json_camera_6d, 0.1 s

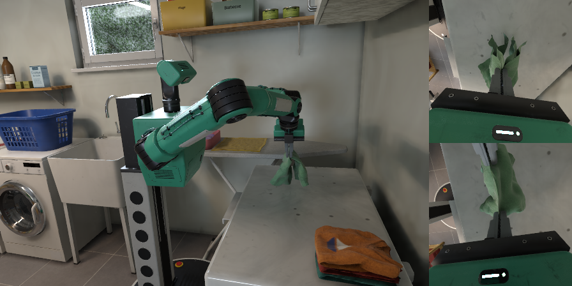R 296 43 1165, 14 85 51, 97 0 -25, 2. L 323 17 1268, -1 100 2, 97 1 -25, 2. Base. Camera 551, -6 -96 -26
{"right": {"position": [0.296, 0.043, 1.165], "rotation": [0.213, -0.531, 0.820, 0.967, -0.003, -0.254], "gripper": 0.002}, "left": {"position": [0.323, 0.017, 1.268], "rotation": [0.251, -0.014, 0.968, 0.968, 0.013, -0.250], "gripper": 0.002}, "base": [0.000, 0.000, 0.000]}

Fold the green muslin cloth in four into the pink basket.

{"right": {"position": [0.293, 0.024, 1.162], "rotation": [0.214, -0.531, 0.820, 0.967, -0.001, -0.253], "gripper": 0.005}, "left": {"position": [0.319, -0.002, 1.265], "rotation": [0.251, -0.015, 0.968, 0.968, 0.015, -0.251], "gripper": 0.002}, "base": [0.000, 0.000, 0.000]}
